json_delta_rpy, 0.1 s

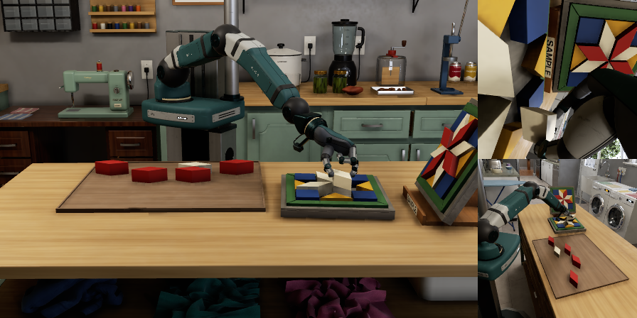R 360 768 91, 73 39 -56, -47 88 0, 23, tips 15 19 124, 15 71 126, 7 43 69. Base. Camera 1630 1239 506, -82 -50 -27, -52 85 -1

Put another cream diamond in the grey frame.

{"arm": {"grip": 0.08}}
